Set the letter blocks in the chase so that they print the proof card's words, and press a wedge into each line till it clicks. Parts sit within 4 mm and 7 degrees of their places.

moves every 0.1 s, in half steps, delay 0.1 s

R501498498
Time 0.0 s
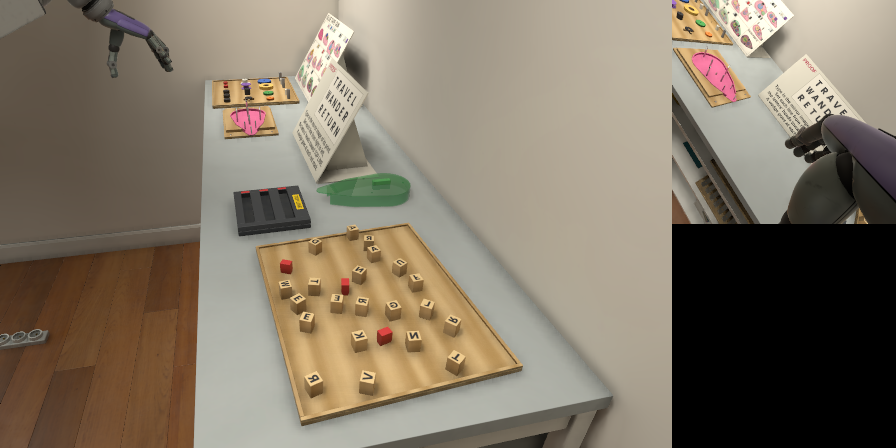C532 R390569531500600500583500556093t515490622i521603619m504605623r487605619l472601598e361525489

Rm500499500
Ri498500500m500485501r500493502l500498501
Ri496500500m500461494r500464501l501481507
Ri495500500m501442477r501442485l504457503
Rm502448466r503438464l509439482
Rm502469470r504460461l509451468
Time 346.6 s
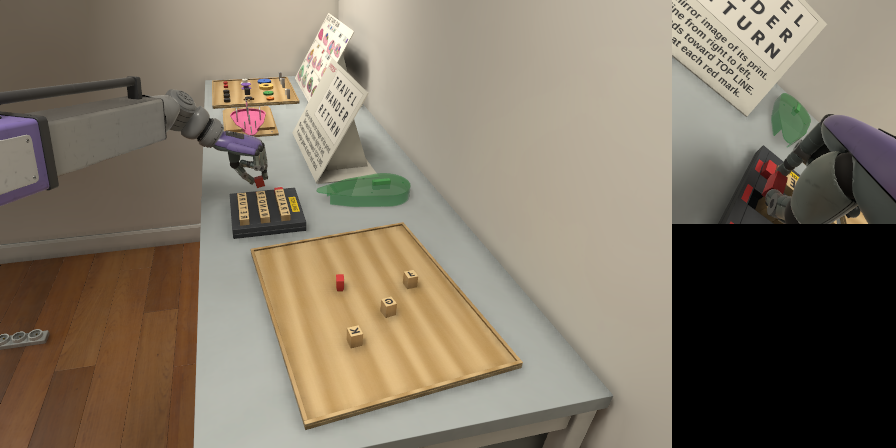C532 R457623502522597502595478522000t515534621i516565623m507532573r492529566l483531559e415575467

hold
Rt502507498r499500498
R501502498502502501500
R501508498
R501510498499504502500
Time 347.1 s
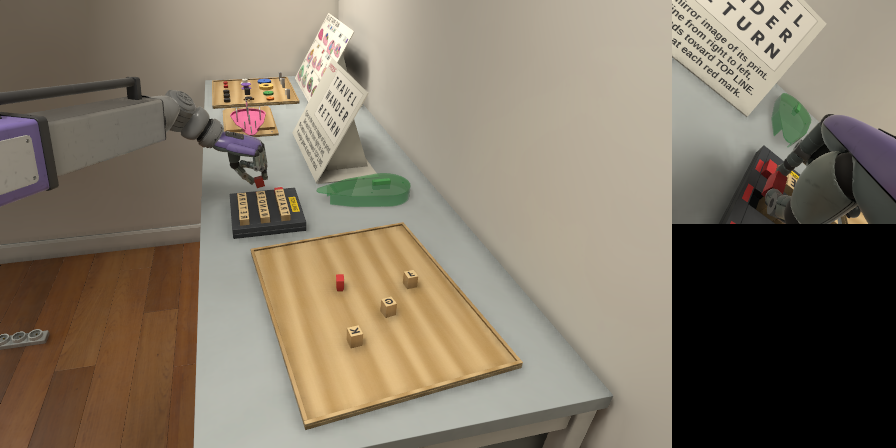C532 R457623502522598503595478522000t516535621i516566623m507532573r492529566l483531559e415575467

R499510497499504502500
R499510497
R499510496
R501508498
R499508497
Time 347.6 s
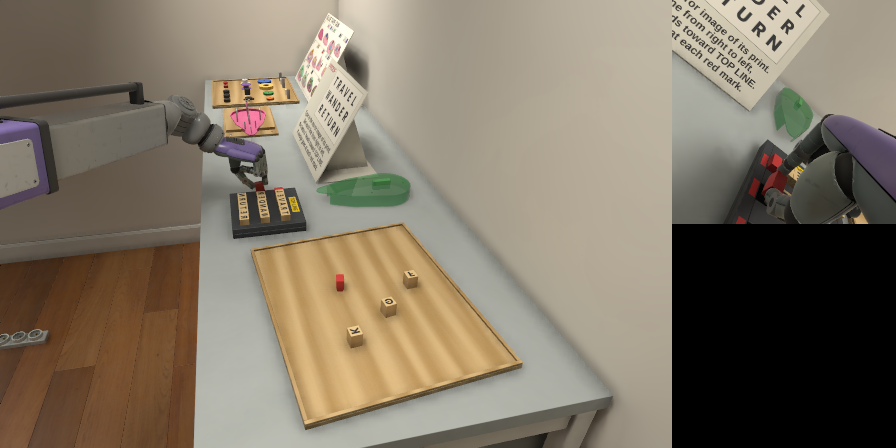C532 R457627502521598502596479519000t516535621i516566623m507532573r492529566l483531558e415579467

R499506497
R497504497
R495500496500502500500
R497500497501502504500
R503502499497500514500t500506499i501493499
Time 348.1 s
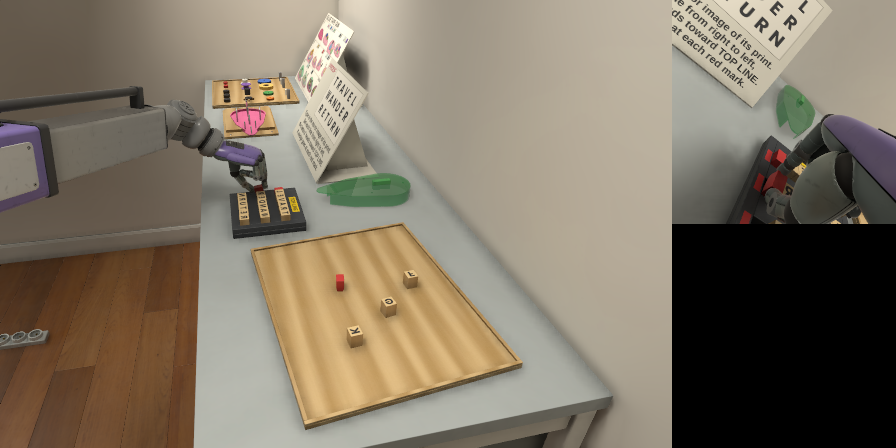C532 R456629502521598502596479519000t516535621i516566623m507532573r492529566l483531558e414580467

R508504501494500523500
R510504501495500526500
R509504499497500522500
R505504498498500512500
hold
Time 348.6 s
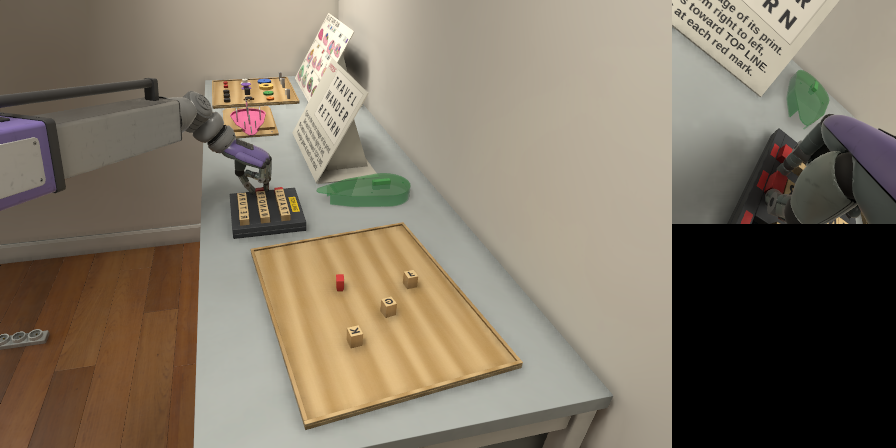C532 R457630502503600499598497519000t515535622i516566623m507532573r492529566l483531558e423576470

hold
hold
Rt500504498i500496499r500500499
Rt500501500i500499500r500500499
Rt500499500i500501500r499500500
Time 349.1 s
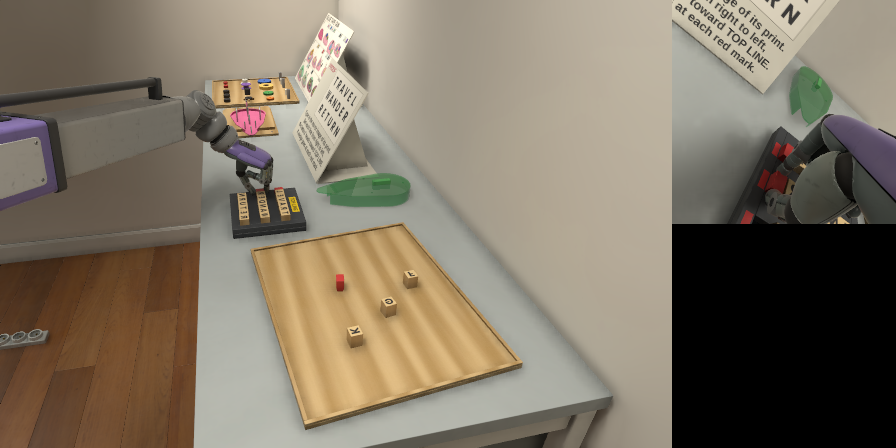C532 R457631502503600498598498519000t515534622i516566623m507532573r492529566l483531558e423576470

Rr499500500
Rt500499500i500501500r500500499
Rt500499500i500501500r500500499
Rt500496500i500504500
hold
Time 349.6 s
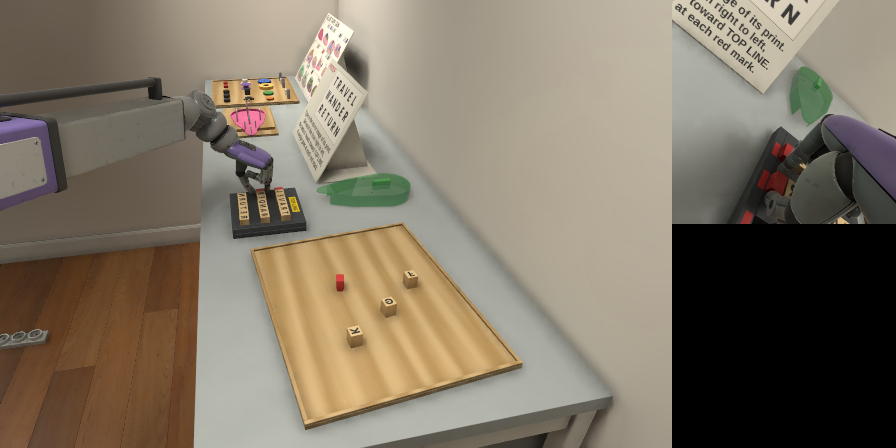C532 R457631502503600498598498519003t515532622i516568623m507532573r492529566l482531559e423576470

Rt500494500i500502500m500501506r500500503l500501504
Rm500502507r500501506l500500508
Ri499499500m500501505r500501506l500500505
Ri499499500m500501503r500502505l500500506
R499490497499498502500m500501503r500501503l500500505
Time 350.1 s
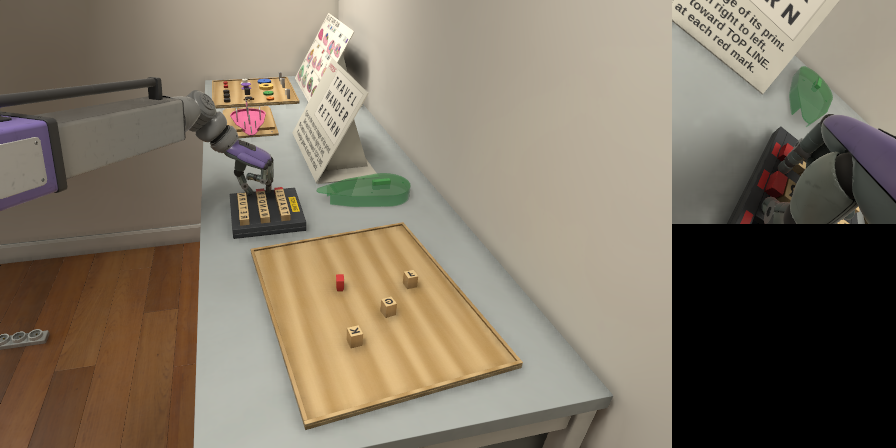C532 R457631502503600498598498519010t515526622i515570623m507534579r492530573l482531565e423576470

R495470496501498504500r499501503
R489460494501498509500m500501503r499501503l500501502
R476476490502496513500m500501503l501501502
R470500488500496513500m500501503r500500502l501501502
R480504491499498508500m499501504
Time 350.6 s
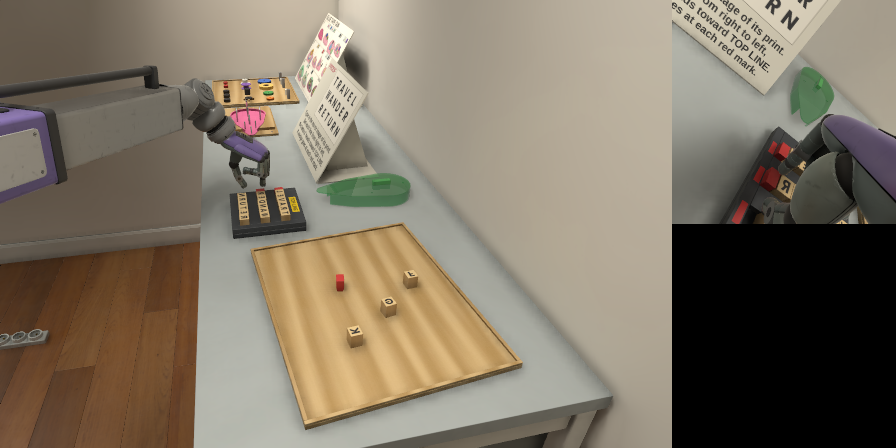C532 R453626501495600499597506522011t515526622i515569623m507535584r491532578l482532569e422571467

Rl500501501
hold
hold
R501498498
R501502498502498501500
R501506498
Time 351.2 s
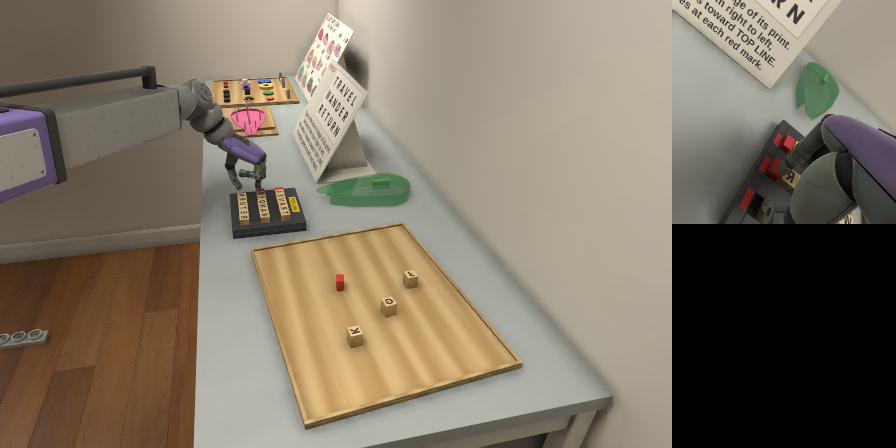C532 R452627501493600499597507522011t515526622i515569623m506536587r491531579l482532570e423571467

R501506498
R498506499
R499508497
R499510497
R501512498
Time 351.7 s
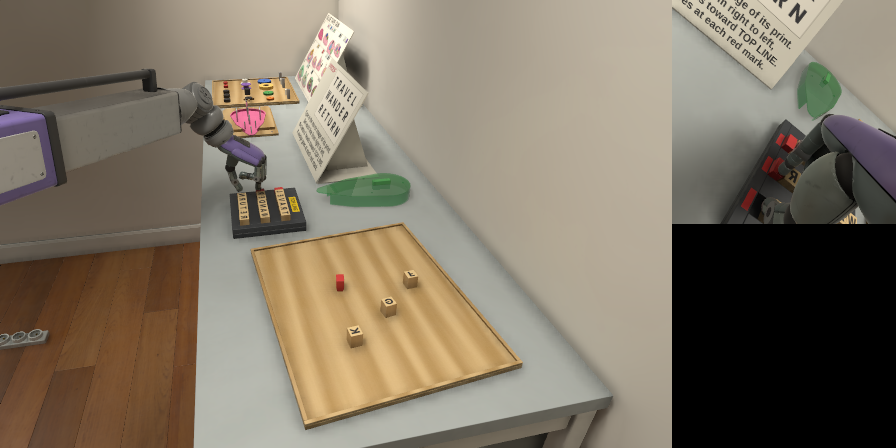C532 R452628501493600499597506523011t515526622i515569623m506536587r491531579l482532570e423572467

R499514497
R499516497
hold
hold
R501500498t500498500i500502500
R501486498
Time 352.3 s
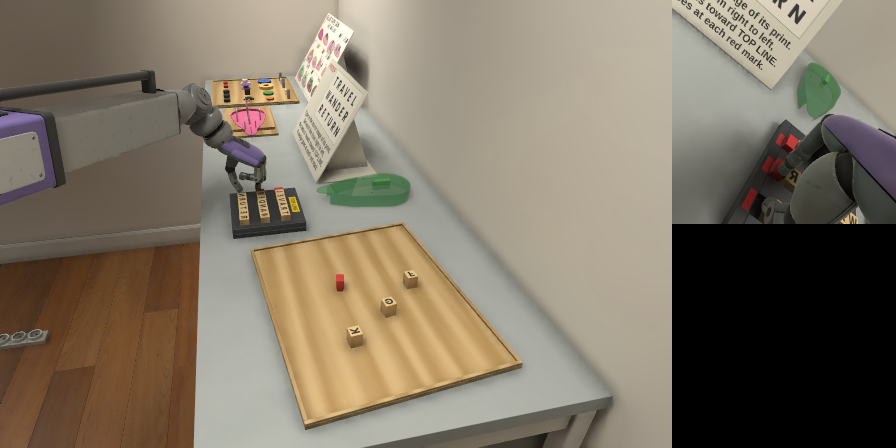C532 R452628501494600500597506523011t515526622i515569623m506536587r491531579l482532570e422572467

R501466498
R501450496
R506444487500506500500
R515448474500516500500
R537464441501534498500
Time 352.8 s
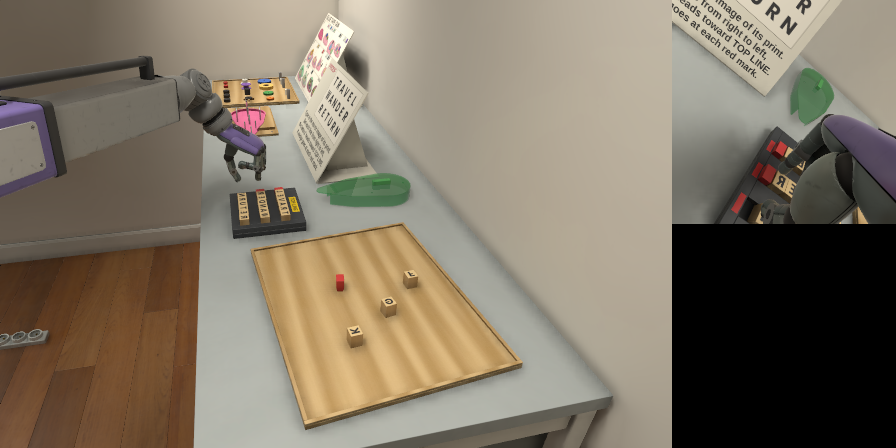C532 R453619499493600499598507520014t515524622i515570623m506536587r491531579l482532570e423563466

R559480408499550497500
R572492387499560497500
R577498378499564497500
R580500377497566497500
R579500379497566497500
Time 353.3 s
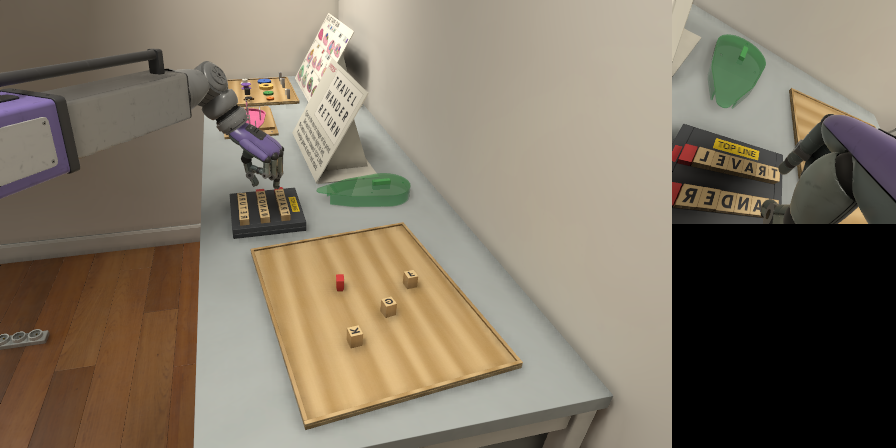C532 R470615475495600502596505473014t515524622i515570623m506536587r491531579l482532570e437561452

R579504379497568497500
R577512378495566496500
R578522377494568498500
R577528378494566498500
R575532386496562499500
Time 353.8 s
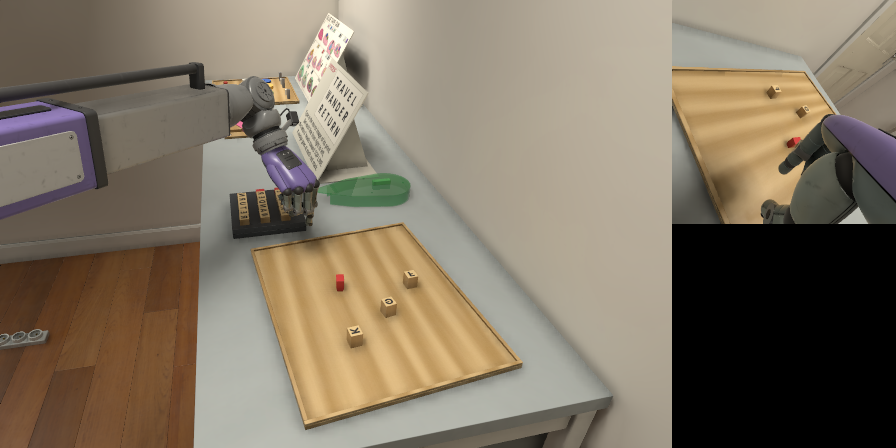C532 R488617447498600502569503427014t515524622i515570623m506536587r491531579l482532570e454564442

R566532398496556499500
R552528421496544499500
R536520445496532499500
R519510470498518499500
R506502487498506499500
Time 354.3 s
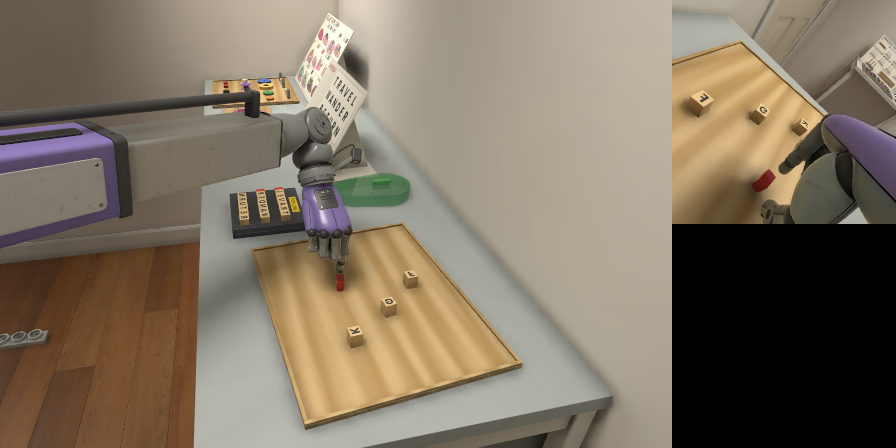C532 R504625424500600500529500404014t515524622i515570623m506536587r491531579l482532570e477571430

hold
hold
R500518494500526500500t500503500i500495500
R501534490500548500500t501506500i501492499
R503534492500538500500t500506500
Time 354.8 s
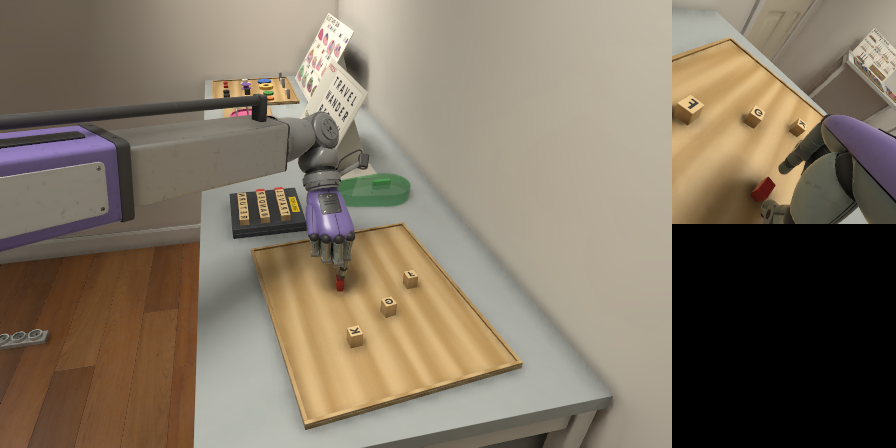C532 R505628422500600500517500401011t515526622i515568623m506536587r491531579l482532570e481575431

R502520494500516500500t500506500
R499508497t500505500i500499500
R501502498t500502499i499503500r500500499
Rt501505498i501497500m501499497r500499497l501500498
Rt501505498i501494499m501498496r500499496l502499496
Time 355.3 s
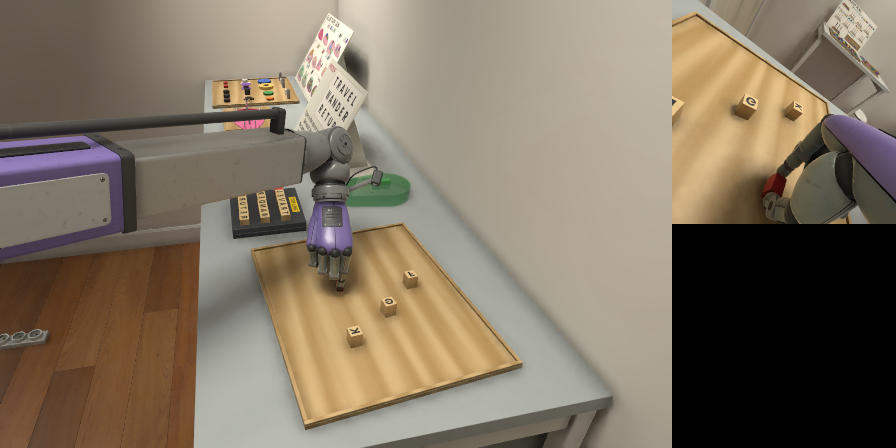C532 R505632422500600499505499400004t515532622i515565622m506536587r491531578l482532570e484577431

Ri501493499m501498496r500499496
Rt500506499i500493499m500498496r500499496l501499496
R499498497m500498496r500499496l501499496
Rt500508498i501492498m500498496r500499496
Ri501493499m500499496r500499496l501500496
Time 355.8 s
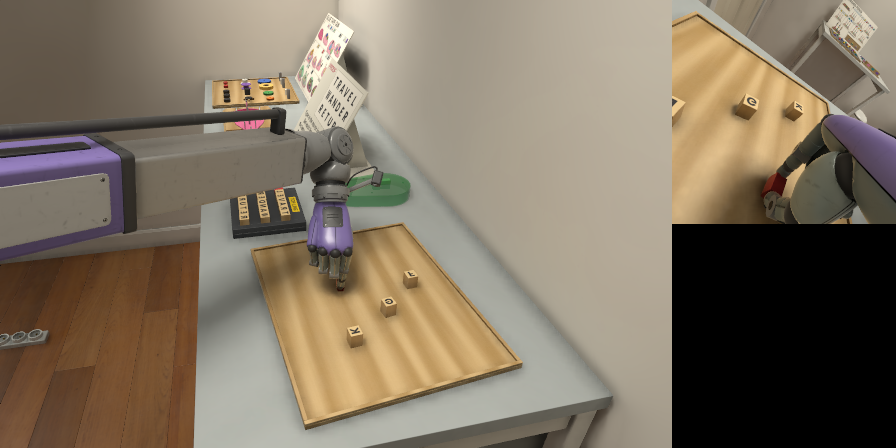C532 R505632422500600499505499400001t515532622i516563622m507533581r492530573l483531564e483577431

R499486497m500499496r500499496
R499462497
R490442511500490500500m500500497r500500496l500500498
R473434535498472499500
R453442562496456499500
